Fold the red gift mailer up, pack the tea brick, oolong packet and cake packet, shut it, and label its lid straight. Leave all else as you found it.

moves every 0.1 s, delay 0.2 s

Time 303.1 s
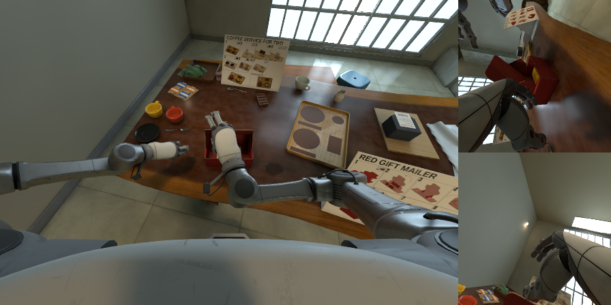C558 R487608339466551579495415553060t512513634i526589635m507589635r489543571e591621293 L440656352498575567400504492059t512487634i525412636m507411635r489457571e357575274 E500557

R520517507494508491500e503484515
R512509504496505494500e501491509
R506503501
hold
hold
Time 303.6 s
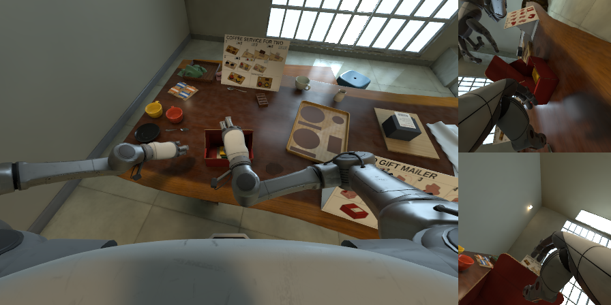C558 R498619344486564575489423563060t512513634i526589635m507589635r489543571e594610303 L440656352498575567400504492059t512487634i525412636m507411635r489457571e357575274 E500557

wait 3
R502499499
R502499500
hold
hold
R501500500 L500499502499500500500
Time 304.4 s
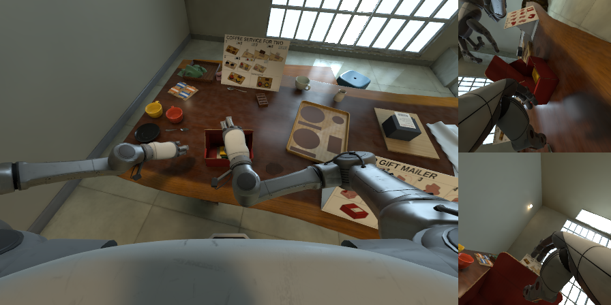C558 R498619344486564575489424563060t512513634i526589635m507589635r489543571e595610303 L440656352498575567400504492059t512487634i525412636m507411635r489457571e357575274 E500557

R500507507 L498499514492500499500
R498514514 L497498528485500498500
R499519511498499499500e500499501 L499498536482499498500
R501520502496499499500e501500499 L504498537481499498500
R501519490494500499500e499506494 L509497535481500498500e527489545
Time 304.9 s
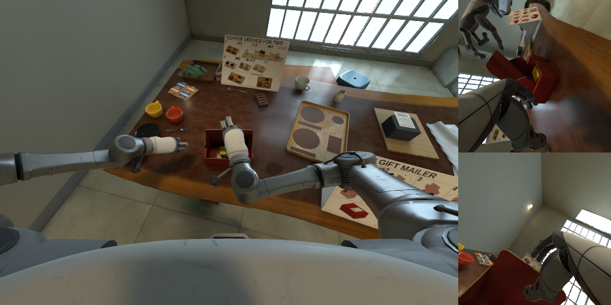C558 R498622348487564575489423563060t512513634i526589635m507589635r489543571e595610304 L439656358499581558400505491059t512487634i525412636m507411635r489457571e359571281 E500557

R501519480493502499500e496512490 L513497536481500498500
R500519472492502499500e494516487 L521500538481499498500
R500519469491502499500e494517485 L530502541481499498500
R500521471488503498500e493516485 L538504540482499498500
R500521475486503498500i500498500e492514486 L542506537483499498500
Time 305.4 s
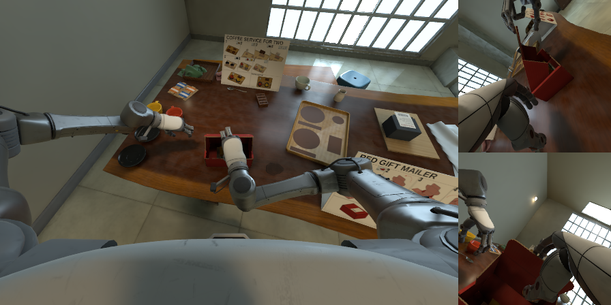C558 R498633342489572568488431571060t512513634i526590635m507589635r489543571e594615299 L444657377503596526401506489059t512487634i525412636m507411635r489457571e374566304 E500557

R500521478484503498500e492513487 L542507529484499498500
R500521480483504498500e492512488 L541507520487500499500
R500520484483504498500i499497500e492510491 L540508509493500500500
R499518487483503498500 L539509501
R499516491482503498500 L538509496
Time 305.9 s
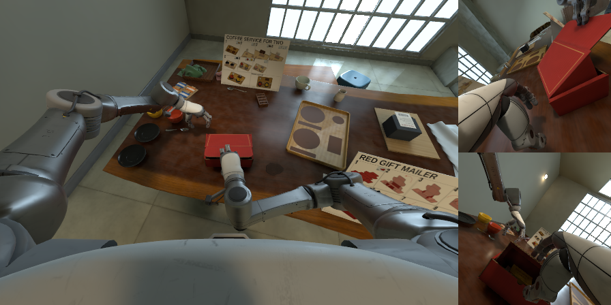C558 R497646328495588547491452587061t512513634i526590635m507589635r489543571e589623291 L465661393508600494401507486059t512487634i525412636m507411635r489457571e407575324 E500557

R499515493482503499500 L537509494
R499514495483503499500 L534510491
R499514497483503499500m500498501e493502500 L530509489
R499514499483503499500i501501500e494500502 L522507487
R499513500484503500500e494500502 L514505486
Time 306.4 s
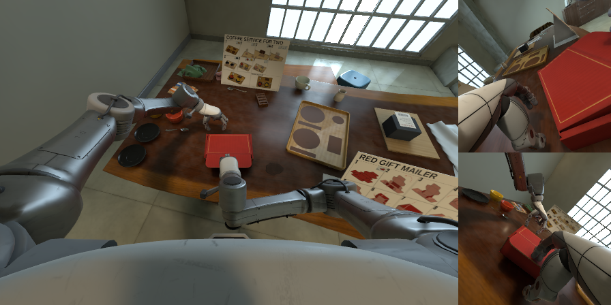C558 R497655323499599517495483598060t512513634i525588635m507590635r489543571e585627287 L485666392507599493401506486059t512487634i525412636m507411635r489457571e422580327 E500557

R500508500489502500500 L506503490
R500502499 L501500496
hold
Rm500500499
R500499502
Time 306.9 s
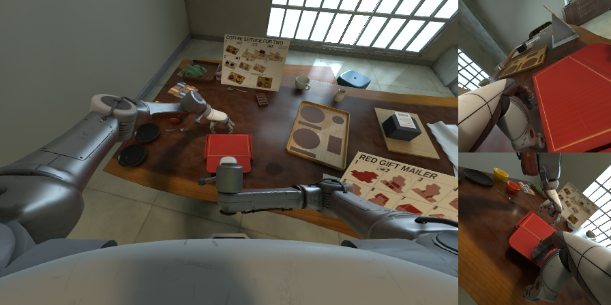C558 R497661322500600494499506600060t512513634i526588635m507588636r489543571e583627287 L492669388507599493401506486059t512487634i525412636m507411635r489457571e422581327 E500557

R498497515498500500500
R496495529496501500500
R496496536496501500500m500501500
R497498537e494487520
R499500535501500501500e498488517
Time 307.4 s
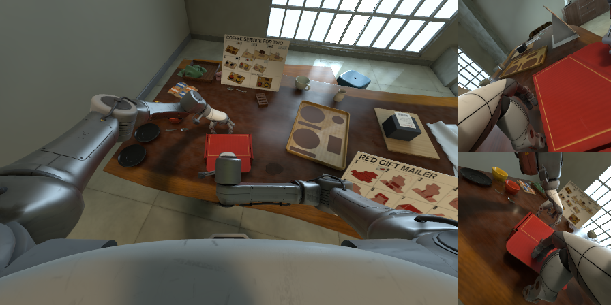C558 R495660328500600491500509600059t512513634i526588635m507588635r489543571e581626291 L492669388507599493401506486059t512487634i525412636m507411635r489457571e422581327 E500557

R501502531504501501500e499491512
R501507519509501500500
R501510507513500500500
R501511499516500500500i499501500
R501510495518500500500i499502500
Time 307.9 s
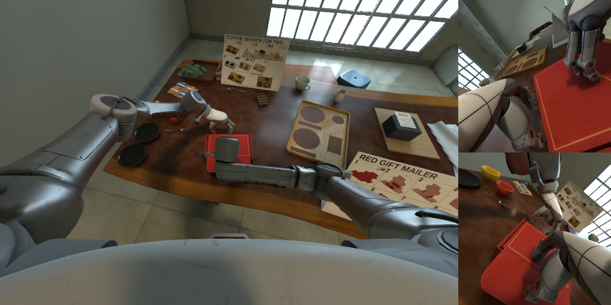C558 R495661345500600495501505600060t512513634i526588635m507589635r489543571e579621297 L492669388508599493401507486059t512487634i525412636m507411635r489457571e422581327 E500557

R500509494520500500500i500501500
R500509494520500500500t500501500e504507489
R500508496520499500500t500501500
R500507498520499500500
R501506501520500500500
